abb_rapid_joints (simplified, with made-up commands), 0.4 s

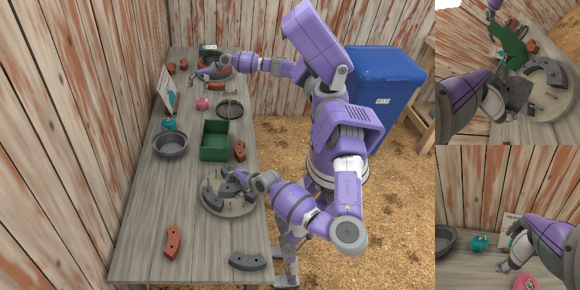R joints 41 67 -21 63 94 -40 -6, 541 -544 214, 31 29 -91, 93 -30 22, 69, tips 14 5 125, 21 89 126, 3 89 126, -13 89 122. L joints 25 72 -36 136 57 -37 -23, 357 159 183, 40 -3 -92, -28 95 -15, 40, tips 15 -17 124, 21 -71 125, 4 -73 126, -12 -77 122. Torso joints 512. Base. Camera 432 927 1109, 0 -74 -67, -100 0 1
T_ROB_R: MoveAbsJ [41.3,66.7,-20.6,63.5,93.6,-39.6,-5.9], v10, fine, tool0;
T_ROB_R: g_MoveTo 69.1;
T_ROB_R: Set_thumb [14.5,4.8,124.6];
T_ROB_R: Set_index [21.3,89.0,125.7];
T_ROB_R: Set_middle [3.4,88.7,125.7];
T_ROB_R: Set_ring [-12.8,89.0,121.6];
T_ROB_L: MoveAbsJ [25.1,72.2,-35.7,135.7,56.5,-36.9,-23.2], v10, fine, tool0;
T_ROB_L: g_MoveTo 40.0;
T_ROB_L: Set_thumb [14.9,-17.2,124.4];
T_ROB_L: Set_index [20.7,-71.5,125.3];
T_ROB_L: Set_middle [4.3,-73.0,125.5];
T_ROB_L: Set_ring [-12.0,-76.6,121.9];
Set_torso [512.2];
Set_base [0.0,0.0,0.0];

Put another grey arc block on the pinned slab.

T_ROB_R: MoveAbsJ [41.2,66.7,-20.6,63.5,93.6,-39.5,-5.9], v10, fine, tool0;
T_ROB_R: g_MoveTo 68.9;
T_ROB_R: Set_thumb [14.5,5.1,124.6];
T_ROB_R: Set_index [21.3,88.8,125.7];
T_ROB_R: Set_middle [3.5,88.9,125.8];
T_ROB_R: Set_ring [-12.7,89.2,121.6];
T_ROB_L: MoveAbsJ [18.3,64.5,-39.5,132.4,42.8,-34.9,-21.8], v200, fine, tool0;
T_ROB_L: g_MoveTo 25.1;
T_ROB_L: Set_thumb [15.2,-58.4,110.4];
T_ROB_L: Set_index [19.9,-49.4,118.3];
T_ROB_L: Set_middle [4.1,-59.3,121.4];
T_ROB_L: Set_ring [-11.7,-70.5,120.9];
